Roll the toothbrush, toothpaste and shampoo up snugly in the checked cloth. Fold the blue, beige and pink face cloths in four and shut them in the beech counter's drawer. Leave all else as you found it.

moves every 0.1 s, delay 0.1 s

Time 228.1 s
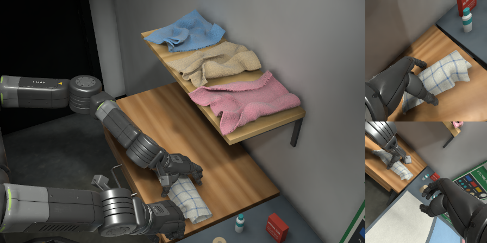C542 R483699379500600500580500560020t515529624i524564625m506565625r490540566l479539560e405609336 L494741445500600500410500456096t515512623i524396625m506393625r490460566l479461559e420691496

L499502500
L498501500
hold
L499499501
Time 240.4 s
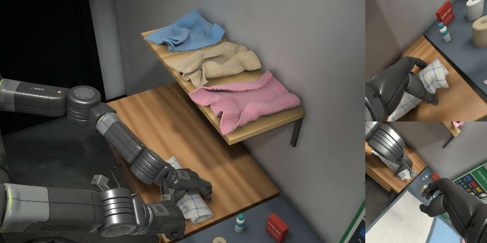C542 R483699379500600500580500560020t515529624i524564625m506565625r490540566l479539560e405609336 L500743432503600501406503465096t515512623i524394624m506394625r490459566l479460559e421691483

Lt500484501i500516501m500512500
Lt500486500i500513500m500513500
Lt500486500i500511500m500512500
Lt500486500i500512500m500512500
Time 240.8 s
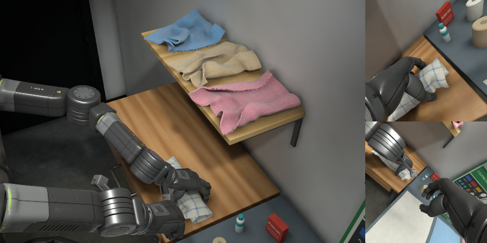C542 R483699379500600500580500560020t515529624i524564625m506565625r490540566l479539560e405609336 L500743432503600501406503465078t515500624i524409625m506405625r490459566l479460559e421691483

Lt500492500i500506500m500512500
Lt500492500i500505500m500505500
Lm500505500
Lm500501500
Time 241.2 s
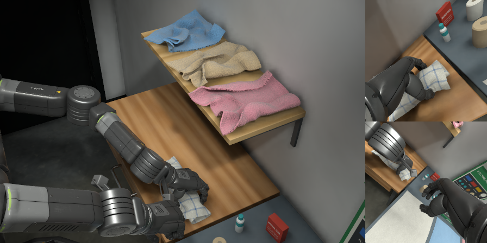C542 R483699379500600500580500560020t515529624i524564625m506565625r490540566l479539560e405609336 L500742432503600501406503465058t515491624i524419625m506418625r490459566l479460559e421691483

Lt501491500i500504500m500503500r500500497l500500498
Lt501490500i500505500m500504500
Lt501490500i500505500l501500497
L500500502i500504499m500505499r500500497
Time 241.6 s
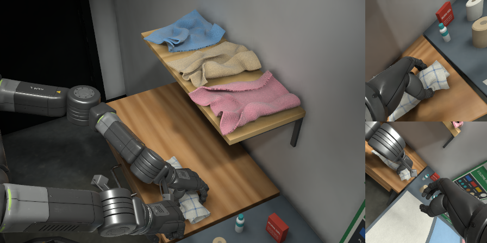C542 R483699379500600500580500560020t515529624i524564625m506565625r490540566l479539560e405609336 L500742432503600501406503465052t515488624i524422625m506419625r490459564l479460558e421691483

Ll501500498
Lt500494500i500501500m500504499r500500497l500500498
L501500502t500495500i500499501l500500498
Lt500496500m500503500r499499499l500499499
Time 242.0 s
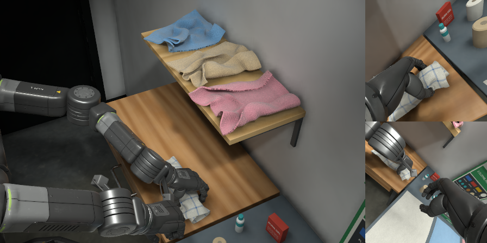C542 R483699379500600500580500560020t515529624i524564625m506565625r490540566l479539560e405609336 L500742432503600501406503465050t515487624i524426625m506419625r491460561l479460555e421691483

Lt500496500i500499500r499499501l500500501
L500501501r500500502
L500501502t500497500r500500502l500501502
L500501502r500500502
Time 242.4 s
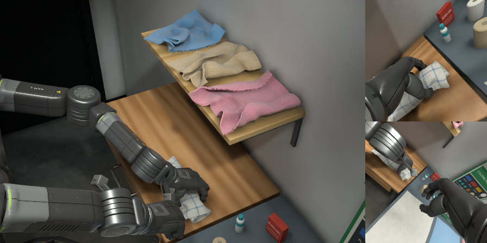C542 R483699379500600500580500560020t515529624i524564625m506565625r490540566l479539560e405609336 L500742433503600501406503465051t515488625i524424625m506420626r490459561l479460555e421691483

L501501502r500500502l500500502
hold
hold
L500500502r500500501
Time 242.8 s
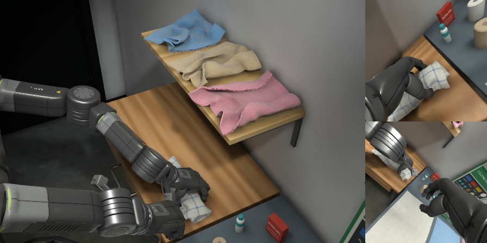C542 R483699379500600500580500560020t515529624i524564625m506565625r490540566l479539560e405609336 L501742433503600500406503465052t515489625i524424625m506420626r490459563l478460557e421691483

L501500502
hold
hold
L500500502
hold
